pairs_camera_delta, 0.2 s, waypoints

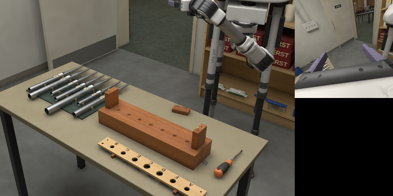R 158 -428 1616, -35 -34 87, 94 -11 33, 110. Base. Camera 933, 1 -86 -51

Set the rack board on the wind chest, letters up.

position x=-29 y=+55 z=-43 rotation rx=+3.5 ry=-10.5 rz=-18.5
